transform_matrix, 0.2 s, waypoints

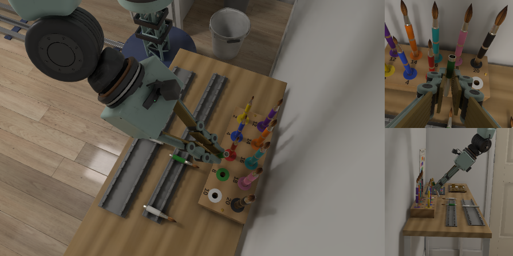R 726 576 934, 0 68 -73, 100 -1 -1, 11. Camera 882 595 1427, -36 -15 -92, -37 93 -1
matrix: 0.015 1.000 -0.001 0.726 0.733 -0.010 0.681 0.576 0.681 -0.011 -0.733 0.934; gripper: 0.011

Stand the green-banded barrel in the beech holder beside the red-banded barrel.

matrix: 0.012 1.000 0.015 0.738 0.577 -0.019 0.816 0.593 0.816 -0.001 -0.578 0.930; gripper: 0.000
